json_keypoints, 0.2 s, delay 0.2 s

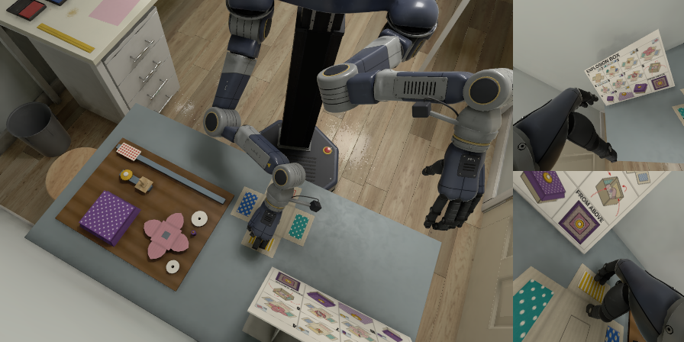R 585 -98 24, -2 -14 -99, 96 -29 2, 47, tips 15 15 125, 24 78 125, 6 78 126, -10 40 65, -21 39 59. L 556 234 381, 0 0 -100, -100 0 0, 96, tips 15 12 123, 21 -106 124, 4 -106 125, -13 -107 122, -28 -104 102. Base. Camera 854 -92 1020, -43 -5 -90, -14 99 1
{"right": {"points": [587.7, -81.8, 142.8, 553.2, -88.6, 23.3, 617.5, -108.2, 24.7], "thumb": [15.2, 15.5, 124.7], "index": [23.7, 77.7, 125.5], "middle": [6.4, 77.7, 125.7], "ring": [-9.7, 40.1, 64.8], "little": [-21.1, 39.0, 58.6]}, "left": {"points": [556.1, 233.7, 500.7, 497.8, 233.8, 380.9, 613.8, 233.8, 380.6], "thumb": [15.1, 12.0, 123.1], "index": [21.1, -105.7, 124.2], "middle": [4.0, -106.2, 125.3], "ring": [-12.5, -106.9, 121.5], "little": [-28.1, -104.4, 102.2]}, "base": [0.0, 0.0, 0.000]}

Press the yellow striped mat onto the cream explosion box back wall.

{"right": {"points": [570.0, -93.9, 140.2, 539.8, -86.0, 19.5, 604.4, -105.8, 21.0], "thumb": [15.2, 15.4, 124.7], "index": [24.0, 78.3, 125.8], "middle": [6.4, 77.5, 125.7], "ring": [-9.7, 40.2, 66.0], "little": [-21.2, 39.1, 59.5]}, "left": {"points": [556.5, 234.0, 500.5, 498.3, 234.0, 380.6, 614.3, 234.0, 380.4]}}
